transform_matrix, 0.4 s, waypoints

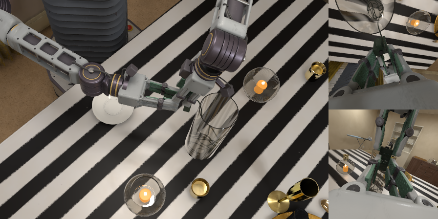R 664 313 294, 24 97 -1, 97 -24 -1, 22. L 668 339 344, -8 -21 -98, 96 -29 -1, 33. Camera 1092 209 1162, -41 8 -91, 2 100 8
right matrix: 0.009 0.972 0.236 0.664 0.010 -0.236 0.972 0.313 1.000 -0.007 -0.011 0.294; gripper: 0.022
left matrix: 0.283 0.956 -0.076 0.668 0.934 -0.292 -0.207 0.339 -0.220 -0.012 -0.975 0.344; gripper: 0.033

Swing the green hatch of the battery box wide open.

right matrix: 0.009 0.972 0.236 0.666 0.009 -0.236 0.972 0.327 1.000 -0.007 -0.011 0.298
left matrix: 0.283 0.956 -0.075 0.668 0.934 -0.293 -0.206 0.339 -0.219 -0.011 -0.976 0.344; gripper: 0.023
